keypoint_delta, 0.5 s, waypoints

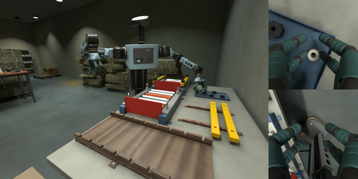R -282 118 873, 0 100 0, -77 0 64, 39, tips 19 -28 131, 19 28 131, -19 28 131, -19 -28 131. L 596 345 1052, -5 87 -50, -99 1 10, 20, tips 19 17 131, 19 -19 131, -19 -18 132, -19 19 131. Base. Camera 379, -1 28 96, 100 3 0

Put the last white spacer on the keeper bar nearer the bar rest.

R500500500496500503503500498t500500500i500500500m500500500r500499500 L500502500519501498480501502t500489497i500515495m500515494r500486495 B500500500
